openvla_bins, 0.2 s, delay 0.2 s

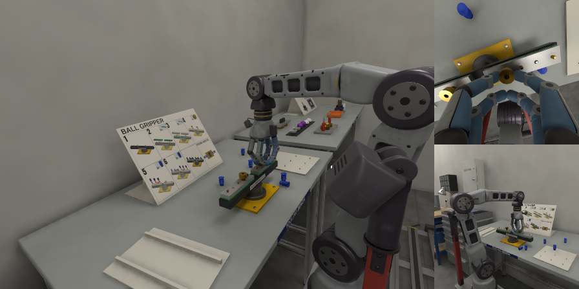R 163 58 789, 8 95 30, 81 -24 53, 20, tips 18 -17 146, 18 19 146, -18 6 142, -18 -7 142. Base. Camera 424, -8 -95 -30

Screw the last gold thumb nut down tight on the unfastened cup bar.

122 128 129 135 210 154 10 128 128 128 128 128 128 128 128 128 128 128 128 128 128 128
